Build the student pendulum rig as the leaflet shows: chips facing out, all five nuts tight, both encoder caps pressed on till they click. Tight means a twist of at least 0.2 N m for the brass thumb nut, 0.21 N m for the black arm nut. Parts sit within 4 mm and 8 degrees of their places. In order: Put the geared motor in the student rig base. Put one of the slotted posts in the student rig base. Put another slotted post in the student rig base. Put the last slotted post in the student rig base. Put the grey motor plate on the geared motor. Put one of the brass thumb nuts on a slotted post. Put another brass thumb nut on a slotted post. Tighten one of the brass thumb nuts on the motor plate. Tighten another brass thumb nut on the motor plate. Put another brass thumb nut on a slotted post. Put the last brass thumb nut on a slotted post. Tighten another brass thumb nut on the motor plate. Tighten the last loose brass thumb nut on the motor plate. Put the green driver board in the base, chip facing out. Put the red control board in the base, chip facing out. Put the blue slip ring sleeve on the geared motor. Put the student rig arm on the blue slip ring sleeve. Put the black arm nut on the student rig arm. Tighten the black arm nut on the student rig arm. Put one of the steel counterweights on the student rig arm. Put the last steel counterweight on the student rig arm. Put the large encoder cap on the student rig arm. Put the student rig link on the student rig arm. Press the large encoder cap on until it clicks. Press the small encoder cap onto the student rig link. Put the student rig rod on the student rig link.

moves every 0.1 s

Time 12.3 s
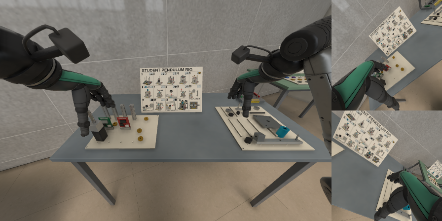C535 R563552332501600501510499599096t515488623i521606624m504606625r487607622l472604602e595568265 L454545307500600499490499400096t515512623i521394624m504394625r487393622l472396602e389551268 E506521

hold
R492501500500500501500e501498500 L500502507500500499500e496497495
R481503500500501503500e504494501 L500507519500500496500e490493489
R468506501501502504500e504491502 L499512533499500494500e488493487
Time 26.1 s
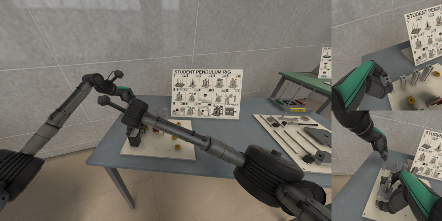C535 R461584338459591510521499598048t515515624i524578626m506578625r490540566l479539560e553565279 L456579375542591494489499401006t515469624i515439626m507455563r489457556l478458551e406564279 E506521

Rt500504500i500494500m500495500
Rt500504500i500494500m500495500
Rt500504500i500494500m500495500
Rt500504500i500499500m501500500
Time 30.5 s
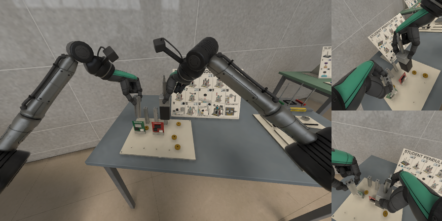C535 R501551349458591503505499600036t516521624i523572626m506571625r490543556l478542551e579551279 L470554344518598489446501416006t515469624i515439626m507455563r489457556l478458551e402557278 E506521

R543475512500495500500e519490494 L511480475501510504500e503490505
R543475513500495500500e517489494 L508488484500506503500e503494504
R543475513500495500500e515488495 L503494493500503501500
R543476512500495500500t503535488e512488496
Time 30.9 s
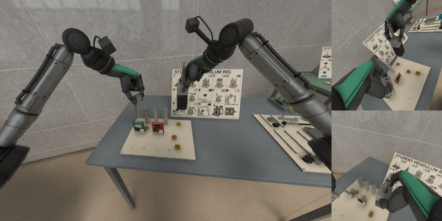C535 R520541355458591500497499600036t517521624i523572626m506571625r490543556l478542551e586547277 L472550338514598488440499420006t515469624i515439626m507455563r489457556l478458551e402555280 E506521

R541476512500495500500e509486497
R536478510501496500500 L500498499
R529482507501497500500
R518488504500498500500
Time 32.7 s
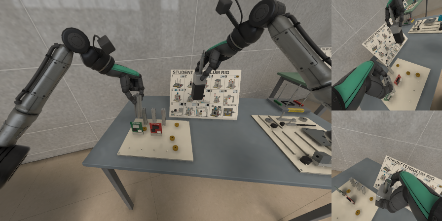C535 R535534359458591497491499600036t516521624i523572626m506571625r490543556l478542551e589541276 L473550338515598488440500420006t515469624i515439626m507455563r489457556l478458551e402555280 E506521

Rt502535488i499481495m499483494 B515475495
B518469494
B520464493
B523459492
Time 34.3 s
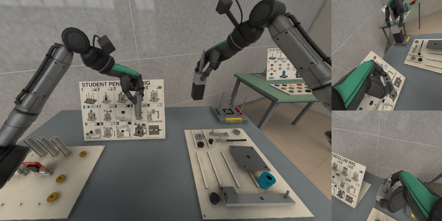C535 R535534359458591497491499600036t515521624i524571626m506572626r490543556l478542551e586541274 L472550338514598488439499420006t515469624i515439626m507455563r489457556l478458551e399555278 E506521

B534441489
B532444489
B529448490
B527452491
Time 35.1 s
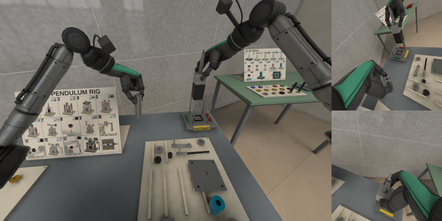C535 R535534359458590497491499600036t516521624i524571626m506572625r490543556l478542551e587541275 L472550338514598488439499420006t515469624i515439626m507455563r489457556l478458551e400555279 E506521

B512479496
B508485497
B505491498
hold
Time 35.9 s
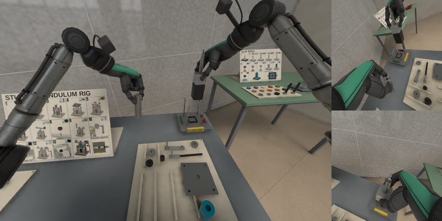C535 R535534359458591497491499600036t516521624i524571626m506572625r490543556l478542551e590541276 L473550338514598488439499420006t515469624i515439626m507455563r489457556l478458551e403555280 E506521

R501508506 L501505508
R501520513 L501513518
R501533521 L502520528
R502539526499500500500 L503524535
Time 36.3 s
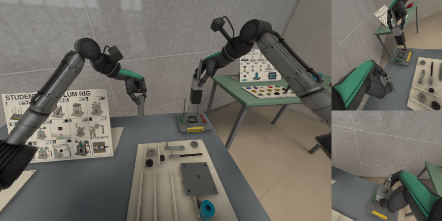C535 R535545366458591497491499600036t516521624i524571626m506572625r490543556l478542551e588545276 L473556347514598488439499421006t515469624i515439626m507455563r489457556l478458551e405556281 E506521

R502543527 L503526538501499500500
R502545524 L503527539502499500500
R501547516 L502527538
R500547508 L503525536
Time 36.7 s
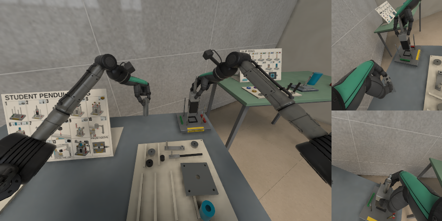C535 R536565375458591496491500600036t516521624i524572626m506572625r490543556l478542551e583551277 L474568363514598488440499420006t515469624i515439626m507455563r489457556l478458551e413557285 E506521

R500540503 L503521530
R500530500 L502516523502499501500t503484495
R500515499e503506497 L500507513
R500503498e503500498
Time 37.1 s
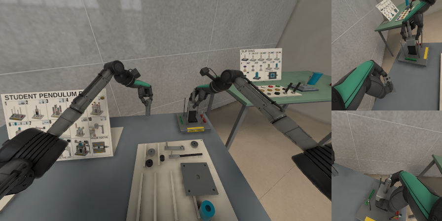C535 R536577375458591496491500600036t516521624i524572626m506572625r490543556l478542551e583557275 L475574372514598489440500420006t517469624i515439626m507455563r489457556l478458551e419557288 E506521

L499499499501500500500
hold
hold
R501496505496501495500
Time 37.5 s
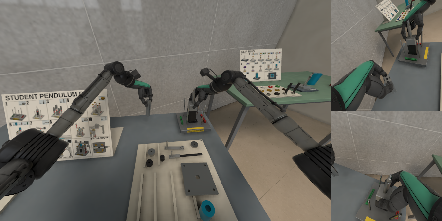C535 R536577376459591496491501600036t516521624i524572626m506571625r490543556l478542551e584557275 L475575372514599490440500420006t517469624i515439626m507455563r489457556l478458551e419557288 E506521

R501495509492502490500 L500498499
R500496506494502492500
R500501501498501496500
R501502498 Lt500484495
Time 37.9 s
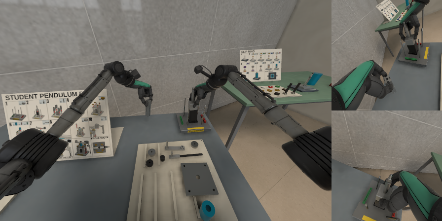C535 R536578378467594490494509599036t516521624i525572626m506572625r490543556l478542551e578551279 L475574372514599490440500420006t517469624i515439626m507455563r489457556l478458551e419557288 E506521

hold
hold
hold
R500497500
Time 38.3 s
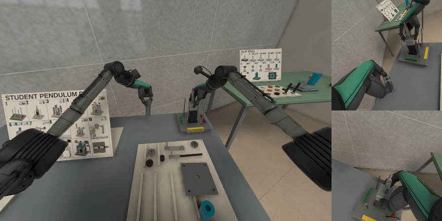C535 R536578378467594490494508599036t516521624i525572626m506572625r490543556l478542551e578552279 L475574372514599490440500420006t516469624i515439626m507455563r489457556l478458551e419557288 E506521

R499497500
R496497503
R493497505
R497497502502496502500
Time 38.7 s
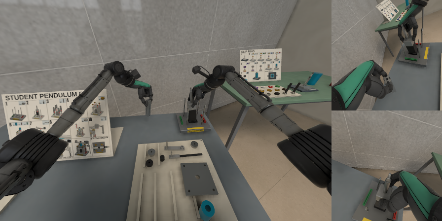C535 R534578379467594490493509599036t516521624i525572626m505571625r490543556l478542551e575551280 L475574372514599490440500420006t516469624i515439626m507455563r489457556l478458551e419557288 E506521

R502498498504494505500t503535488i497480494
R505499495505502505500
R503500494504510504500
R502500496503505503500
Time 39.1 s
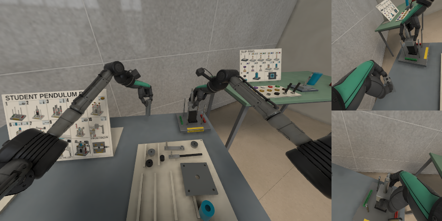C535 R536579378461592496497502600036t516521624i524571626m505571625r490543556l478542551e580555277 L475574372514599490440500420006t516469624i515439626m507455563r489457556l478458551e419557288 E506521

R503501499502495502500
R504502499501495502500
R505503497501500502500
R506504495502502502500
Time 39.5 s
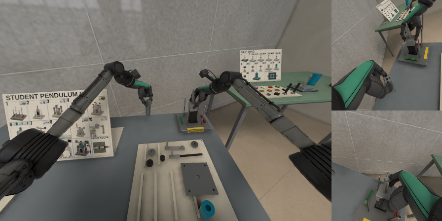C535 R537579377459591497492500600035t517520624i524571626m505571625r490543556l478542551e582557276 L475574372514599490440500420006t516469624i515439626m507455563r489457556l478458551e419557288 E506521

R506505495502501502500
Rt501536487m500484494
R503506499
hold
hold
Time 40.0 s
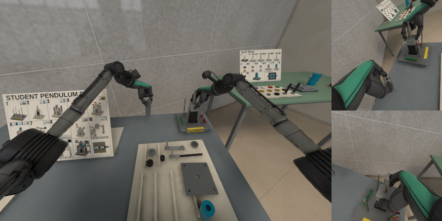C535 R538579377457590499492497600035t516521624i524571626m506571625r490543556l478542551e585559275 L475574372514599490440500420006t516469624i515439626m507455563r489457556l478458551e419557288 E506521

R502501499
R502497499
R501494499
R500491498
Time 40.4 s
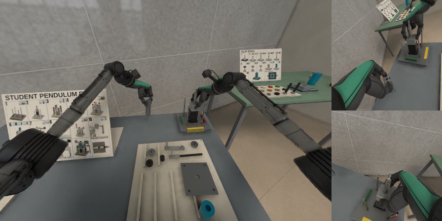C535 R538578376458591498493499600036t515521624i524571626m506572625r490543556l478542551e585558275 L475574372514599490440500420006t516469624i515439626m507455563r489457556l478458551e419557288 E506521

R500491498
R500492499
hold
Li503518493
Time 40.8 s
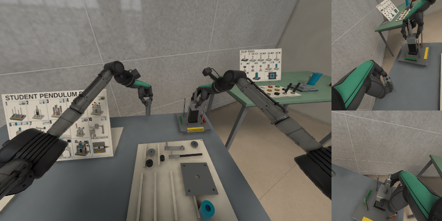C535 R538577376458591498493499600036t513521624i524571626m506572625r490543556l478542551e585558275 L475574372514599490440500420006t516469624i515439626m507455563r489457556l478458551e419557288 E506521

hold
hold
R500497499t505535488m500482494
hold
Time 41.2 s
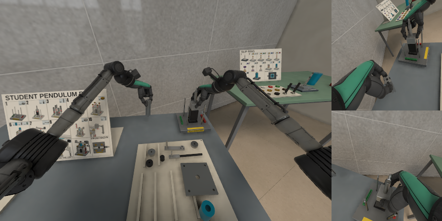C535 R538577376458591498493499600036t514521624i524571626m506572625r490543556l478542551e585558275 L475574372514599490440500420006t516469624i516440625m507455563r489457556l478458551e419557288 E506521

hold
R495497503494503496500
R491497506490506492500
R492499504492504494500
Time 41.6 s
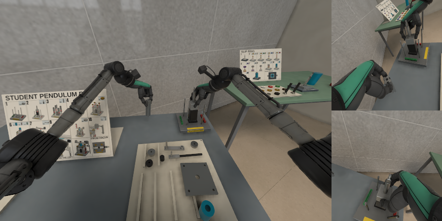C535 R536577377462592493497506600036t514521624i524571626m507572626r490543556l478542551e580554278 L475574372514599490440500420006t516469624i516440625m507455563r489457556l478458551e419557288 E506521

R498503501497502497500t506535488m499482493
R501502499
hold
hold
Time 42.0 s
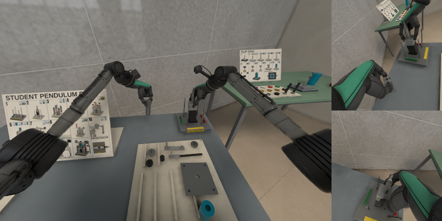C535 R536578378464593491499509600036t515521624i524571626m506572626r490543556l478542551e578553279 L475574372514599490440500420006t516469624i516440625m507455563r489457556l478458551e419557288 E506521

hold
R500497500
R500496500
R496496503
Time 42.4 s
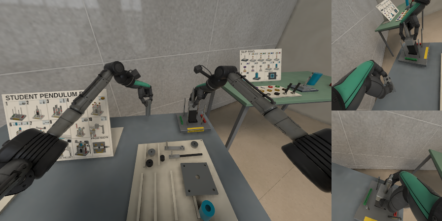C535 R536578378464593491499509600036t515521624i524571626m506572625r490543556l478542551e578552279 L475574372514599490440500420006t516469624i516440625m507455563r489457556l478458551e419557288 E506521

R493496505501499501500
R497497503502496503500
R502498498504495504500
R505499495504503504500
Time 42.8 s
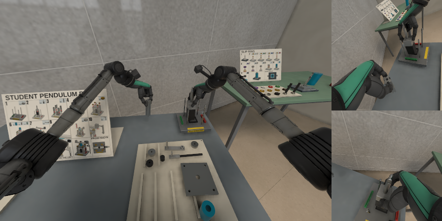C535 R535578379462592492494506600036t515521624i524571626m506572625r490543556l478542551e577553279 L475574372514599490440500420006t516469624i516440625m507455563r489457556l478458551e419557288 E506521

R503499493503510504500e520512489
R503500495502504503500
R503501498502494502500
R504503498501495502500
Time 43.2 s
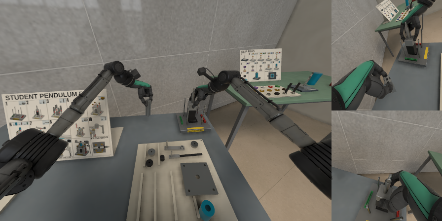C535 R536578378457590497497502600036t515521624i524571626m506571625r490543556l478542551e582556277 L475574372514599490440500420006t516469624i516440625m507455563r489457556l478458551e419557288 E506521

R505506496501500502500
R506507495501502502500
R506507495501501501500
hold
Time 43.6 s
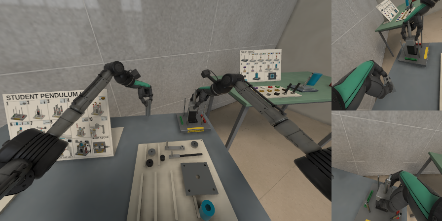C535 R537579377455589500497498600036t516520624i524571625m507571625r490543556l478542551e585559275 L475574372514599490440500420006t516469624i516440625m507455563r489457556l478458551e419557289 E506521

hold
hold
R502503500
R502499499 Lt500484495
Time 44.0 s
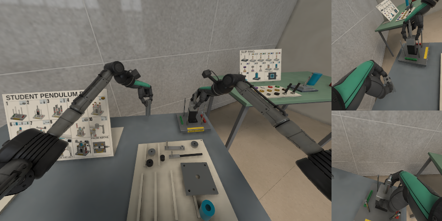C535 R538579377455589500497498600036t515520624i524571625m507571625r490543556l478542551e586559274 L475574372514599490440500420006t516469624i516440625m507455563r489457556l478458551e419557288 E506521

R501495499
R501492499t506536487m499483494
R500491500
hold
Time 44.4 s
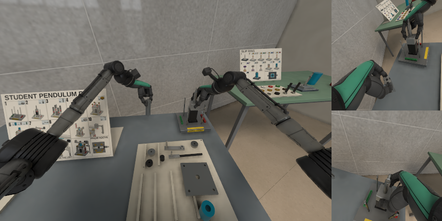C535 R538577376455589499498500600036t516520624i524571625m506571625r490543556l478542551e585558274 L475574372514599490440500420006t515469624i516440625m507455563r489457556l478458551e419557288 E506521

hold
hold
R500497499
R500497499500500501500
hold
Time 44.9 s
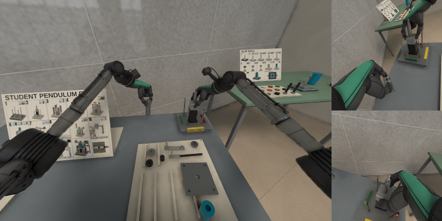C535 R538577376455589499498500600036t516520624i524571625m506571625r490543556l478542551e585558274 L475574372514599490440500420006t515469624i516440625m507455563r489457556l478458551e419557288 E506521

hold
hold
R498496501498499496500
R497495502496498493500
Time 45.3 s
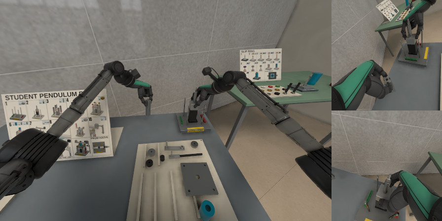C535 R538577376456590498497501600036t516520624i524571625m506571625r490543556l478542551e584557275 L475574372514599490440500420006t515469624i516440625m507455563r489457556l478458551e419557288 E506521

R495494503495497491500
R496497503495497492500t503536487
R498499502497498495500
R500503500
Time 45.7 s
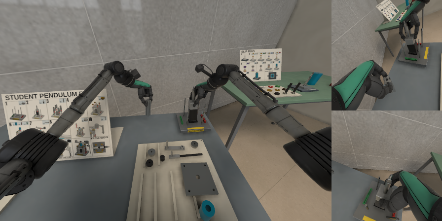C535 R536577378466593490494508599036t516520624i524571625m506571625r490543556l478542551e578551279 L475574372514599490440500420006t515469624i516440625m507455563r489457556l478458551e419557288 E506521

hold
Lt503484495i503517494
hold
hold
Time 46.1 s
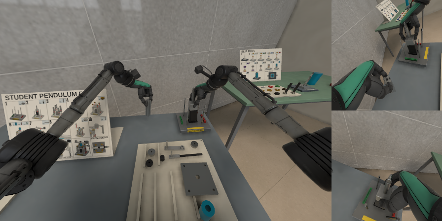C535 R536578378466594490494508599036t515520624i524571625m506571625r490543556l478542551e578552279 L475574372514599490440500420006t516469624i516440625m507455563r489457556l478458551e419557288 E506521

R500497500
R499497500
R496497503
R493497505
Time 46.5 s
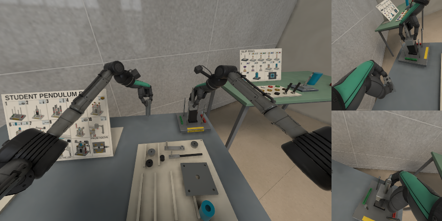C535 R536578378466594490494508599036t515520624i524571625m506571625r490543556l478542551e577551280 L475574372514599490440500420007t516469624i516440625m507455563r489457556l478458551e419557288 E506521

R497498502502497502500
R502498498505495504500
R505499496505502505500
R503500494504510504500
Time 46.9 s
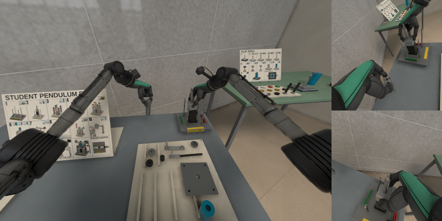C535 R535578379462592493492504600036t516520624i523571626m506571625r490543556l478542551e579553279 L475574372514599490440500420007t516469624i516440625m507455563r489457556l478458551e419557288 E506521

R503501496503505503500
R503501499502495502500
R504502499502495502500
R505503497502500502500
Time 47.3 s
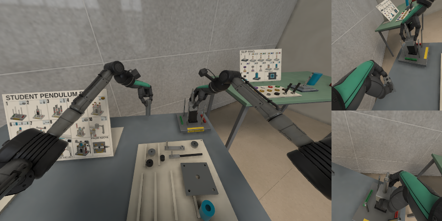C535 R537579378459591496492501600036t517520624i524571626m506571625r490543556l478542551e582556277 L475574372514599490440500420007t516469624i516440625m507455563r489457556l478458551e419557288 E506521

R506504495502502502500
R506505495502501502500
hold
R503505499
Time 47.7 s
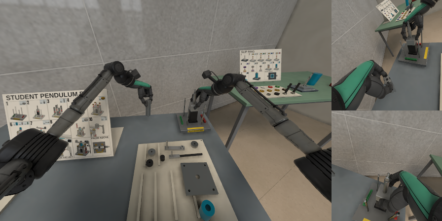C535 R538579377457590500493497600035t517520624i524571626m506571625r490543556l478542551e585559275 L475574372514599490440500420007t516469624i516440625m507455563r489457556l478458551e419557288 E506521

hold
hold
R502501499
R502497499
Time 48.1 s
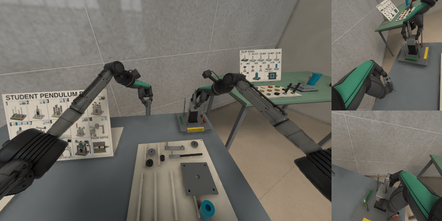C535 R538579377457590499493498600036t516520624i524571626m506571625r490543556l478542551e585559274 L475574372514599490440500420007t516469624i516440625m507455563r489457556l478458551e419557288 E506521

R501493499t502536488i498481495m499484495
R500490499
hold
hold
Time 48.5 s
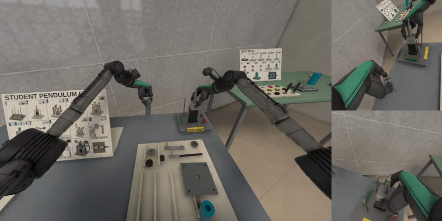C535 R538577376457590499493498600036t514521624i524571626m506572626r490543556l478542551e585558275 L475574372514599490440500420007t516469624i516440625m507455563r489457556l478458551e419557288 E506521

hold
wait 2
R500496499
hold
hold
